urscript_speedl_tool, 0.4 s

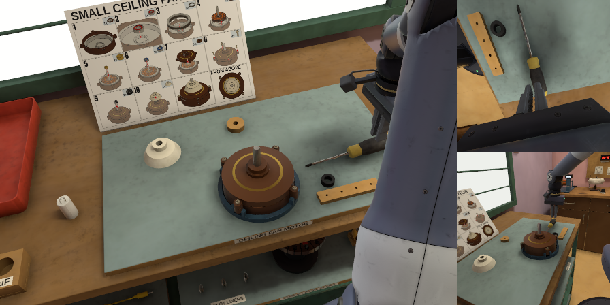R 269 591 579, 0 100 0, -29 0 96, 8. Base. Camera 674, -6 73 68, 100 8 0

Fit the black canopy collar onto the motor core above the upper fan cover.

speedl(in_tool([0.113, -0.033, -0.016, -0.01, -0.01, -1.22]), a=5)
rq_move(154)
set_base([0.000, 0.000, 0.000])
